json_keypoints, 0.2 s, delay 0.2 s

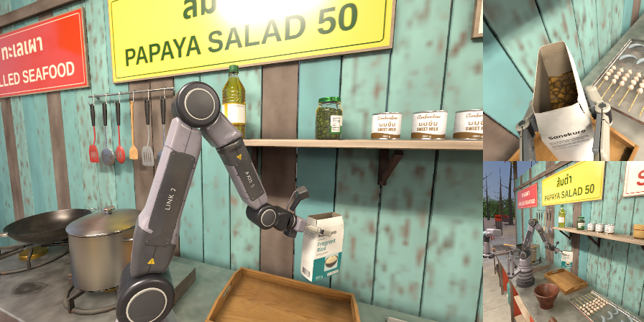R 440 18 376, 93 4 -36, 4 -100 0, 47. Camera 17 -415 630, 40 91 -11, 92 -40 0
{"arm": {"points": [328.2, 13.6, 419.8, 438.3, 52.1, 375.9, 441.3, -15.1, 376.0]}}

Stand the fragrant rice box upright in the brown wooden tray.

{"arm": {"points": [350.6, 16.5, 319.0, 460.8, 51.8, 275.1, 463.5, -9.0, 275.1]}}
